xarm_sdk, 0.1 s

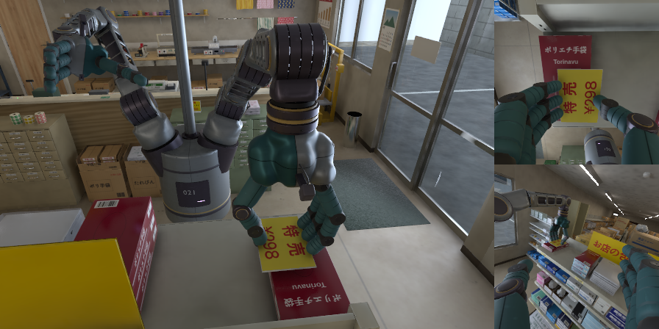R 435 -189 305, 85 51 -14, 53 -81 26, 202, tips 0 -119 232, 37 116 235, 0 116 235, -37 116 235. L 875 254 93, 3 1 -100, -1 -100 -1, 71, tips 0 53 231, 37 -45 234, 0 -45 235, -37 -46 234. Camera 1327 130 534, -85 9 -52, 11 99 -1
right.set_servo_cartesian([434.7, -189.3, 305.5, 118.2, -72.7, 94.0])
right.set_gripper_position(850)
right.move_thumb(0.0, -119.0, 232.1)
right.move_index(36.8, 116.4, 234.7)
right.move_middle(0.0, 116.4, 234.7)
right.move_ring(-36.8, 116.4, 234.7)
left.set_servo_cartesian([874.9, 253.9, 92.9, -179.4, -1.5, -0.5])
left.set_gripper_position(298)
left.move_thumb(0.0, 53.4, 231.2)
left.move_index(36.8, -45.5, 234.5)
left.move_middle(0.0, -45.5, 234.5)
left.move_ring(-36.8, -45.5, 234.4)

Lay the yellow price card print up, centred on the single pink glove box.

right.set_servo_cartesian([434.8, -188.9, 305.5, 118.0, -72.7, 94.4])
left.set_servo_cartesian([892.0, 280.4, 83.5, -178.8, -2.2, -0.3])
left.set_gripper_position(235)
left.move_thumb(0.0, 48.2, 230.3)
left.move_index(36.9, -42.9, 234.0)
left.move_middle(0.0, -42.9, 234.1)
left.move_ring(-36.9, -43.9, 233.9)
